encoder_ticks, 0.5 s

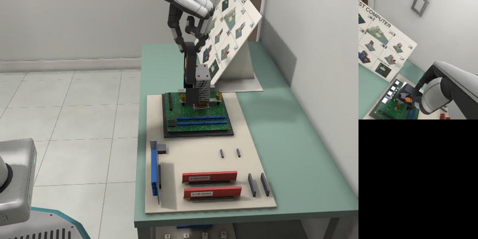R joints -10 7 84 -32 64 7, 682 88 224, -1 0 -100, 99 -17 -1, 8, tips 23 46 176, 23 86 178, 9 64 89, -14 61 79, -31 59 72. Torso joints 298. Base. Camera 427 -814 644, 19 79 -58, 97 -24 0
1930,2132,2998,1684,2781,2133,8,23,46,176,23,86,178,9,64,89,-14,61,79,-31,59,72,298,0,0,2048

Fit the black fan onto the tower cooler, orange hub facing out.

1931,2128,3020,1683,2756,2154,0,25,67,169,26,64,171,9,64,89,-14,61,79,-30,59,72,298,0,0,2048
